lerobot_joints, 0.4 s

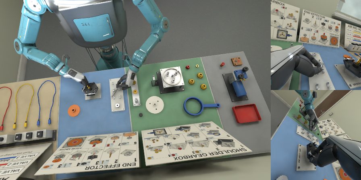R joints 23 46 -35 129 45 -56 -6, 424 -131 887, 24 11 -96, 54 81 23, 1, tips 15 35 124, 16 58 126, 7 44 67. L joints 18 36 -36 114 37 -36 65, 469 68 873, 5 -81 -58, -100 -7 0, 0, tips 15 -37 124, 18 -49 125, 6 -44 68. Torso joints 301. Base. Camera 817 157 1734, -33 1 -94, 17 98 -5
{"right_j1.pos": 23.1, "right_j2.pos": 46.3, "right_j3.pos": -34.7, "right_j4.pos": 128.6, "right_j5.pos": 45.1, "right_j6.pos": -55.6, "right_j7.pos": -5.6, "right_grip.pos": 1, "right_thumb_x.pos": 15.4, "right_thumb_y.pos": 35.3, "right_thumb_z.pos": 124.5, "right_index_x.pos": 15.6, "right_index_y.pos": 58.4, "right_index_z.pos": 126.1, "right_middle_x.pos": 6.7, "right_middle_y.pos": 44.5, "right_middle_z.pos": 66.9, "left_j1.pos": 18.2, "left_j2.pos": 35.8, "left_j3.pos": -35.5, "left_j4.pos": 113.7, "left_j5.pos": 37.2, "left_j6.pos": -36.2, "left_j7.pos": 65.2, "left_grip.pos": 0, "left_thumb_x.pos": 14.6, "left_thumb_y.pos": -37.5, "left_thumb_z.pos": 123.6, "left_index_x.pos": 18.5, "left_index_y.pos": -48.8, "left_index_z.pos": 124.9, "left_middle_x.pos": 6.4, "left_middle_y.pos": -43.7, "left_middle_z.pos": 68.4, "t1.pos": 301.3, "forward.pos": 0.0, "left.pos": 0.0, "turn_left.pos": 0.0}

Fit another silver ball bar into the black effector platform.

{"right_j1.pos": 24.1, "right_j2.pos": 46.7, "right_j3.pos": -34.2, "right_j4.pos": 127.8, "right_j5.pos": 49.0, "right_j6.pos": -55.9, "right_j7.pos": -5.6, "right_grip.pos": 0, "right_thumb_x.pos": 16.1, "right_thumb_y.pos": 39.5, "right_thumb_z.pos": 123.4, "right_index_x.pos": 15.8, "right_index_y.pos": 53.6, "right_index_z.pos": 124.7, "right_middle_x.pos": 6.7, "right_middle_y.pos": 44.1, "right_middle_z.pos": 66.3, "left_j1.pos": 18.2, "left_j2.pos": 35.8, "left_j3.pos": -35.5, "left_j4.pos": 113.7, "left_j5.pos": 37.1, "left_j6.pos": -36.2, "left_j7.pos": 65.2, "left_grip.pos": 0, "left_thumb_x.pos": 14.6, "left_thumb_y.pos": -40.8, "left_thumb_z.pos": 122.6, "left_index_x.pos": 18.3, "left_index_y.pos": -50.8, "left_index_z.pos": 124.9, "left_middle_x.pos": 6.4, "left_middle_y.pos": -43.7, "left_middle_z.pos": 68.9, "t1.pos": 301.3, "forward.pos": -0.1, "left.pos": 0.1, "turn_left.pos": 0.0}
